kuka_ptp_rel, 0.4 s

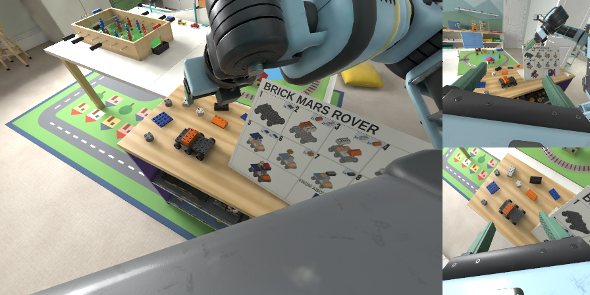R joints 123 33 -80 126 -114 97 86, 483 -96 301, 59 4 -81, 7 -100 0, 86. L joints 37 49 18 110 -52 76 -55, 444 311 341, 28 -96 -7, -96 -27 -10, 110. Torso joints 410. Base. Camera 180 -22 545, 54 -17 -82, -30 -95 0

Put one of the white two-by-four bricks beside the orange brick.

R: PTP_REL {A1 3.15, A2 5.00, A3 5.96, A4 6.52, A5 9.55, A6 -1.45, A7 -6.39}
